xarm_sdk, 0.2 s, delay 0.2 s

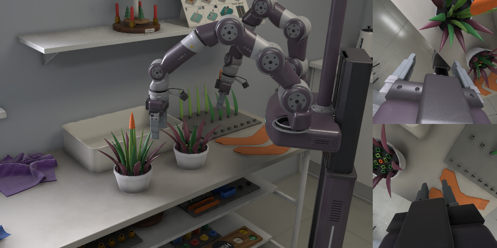R 368 -270 213, 22 2 -98, 6 -100 -1, 36. L 523 238 284, 0 0 -100, 0 -100 0, 94. Base. Camera 144 1649 922, 18 -90 -39, -98 -20 2
right.set_servo_cartesian([368.3, -270.1, 212.9, -179.7, -12.6, 3.2])
right.set_gripper_position(327)
left.set_servo_cartesian([522.6, 237.5, 283.7, 180.0, 0.1, 0.0])
left.set_gripper_position(850)
base.move(0.0, 0.0, 0.0)

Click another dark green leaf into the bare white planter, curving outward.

right.set_servo_cartesian([375.4, -386.9, 212.6, -179.8, -12.1, -17.7])
right.set_gripper_position(354)
left.set_servo_cartesian([523.3, 237.3, 283.4, 180.1, 0.2, 0.0])
base.move(0.2, 0.0, 0.0)
